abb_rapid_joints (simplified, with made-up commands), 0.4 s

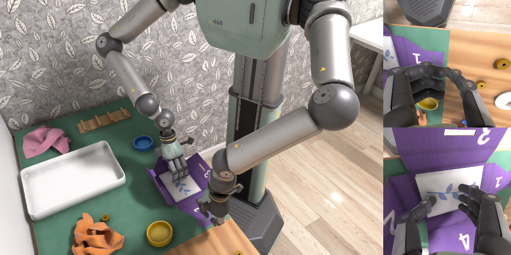R joints 46 41 -98 105 -38 -36 67, 358 -89 790, 13 26 -96, 40 87 29, 44, tips 0 -31 144, 23 31 146, 0 31 146, -23 30 146. L joints 76 28 -123 88 -45 -4 34, 465 149 818, -5 -13 -99, 42 90 -14, 0, tips 0 0 145, 23 -11 108, 0 -11 108, -23 -11 108. Torso joints 885. Base. Camera 982 449 1705, -62 -45 -64, -58 82 -2
T_ROB_R: MoveAbsJ [45.9,40.7,-98.0,105.3,-37.6,-36.5,67.0], v10, fine, tool0;
T_ROB_R: g_MoveTo 44.0;
T_ROB_R: Set_thumb [0.0,-30.9,144.3];
T_ROB_R: Set_index [23.0,30.7,146.3];
T_ROB_R: Set_middle [0.0,30.7,146.5];
T_ROB_R: Set_ring [-23.0,30.5,146.2];
T_ROB_L: MoveAbsJ [76.5,28.4,-123.1,87.9,-45.2,-4.4,33.9], v10, fine, tool0;
T_ROB_L: g_MoveTo 0.0;
T_ROB_L: Set_thumb [0.0,0.3,145.3];
T_ROB_L: Set_index [23.0,-10.8,108.2];
T_ROB_L: Set_middle [0.0,-11.4,108.5];
T_ROB_L: Set_ring [-23.0,-10.9,108.1];
Set_torso [884.5];
Set_base [0.0,0.0,0.0];

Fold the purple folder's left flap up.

T_ROB_R: MoveAbsJ [45.5,40.8,-98.3,104.8,-36.0,-35.9,65.5], v10, fine, tool0;
T_ROB_R: g_MoveTo 49.8;
T_ROB_R: Set_thumb [0.0,-36.8,146.6];
T_ROB_R: Set_index [23.0,31.1,146.3];
T_ROB_R: Set_middle [0.0,31.2,146.4];
T_ROB_R: Set_ring [-23.0,30.3,145.8];
T_ROB_L: MoveAbsJ [75.5,27.3,-123.5,85.8,-44.3,-3.9,33.4], v30, fine, tool0;
T_ROB_L: Set_thumb [0.0,0.5,144.7];
T_ROB_L: Set_index [23.0,-10.3,109.0];
T_ROB_L: Set_middle [0.0,-12.1,108.3];
T_ROB_L: Set_ring [-23.0,-10.5,108.5];
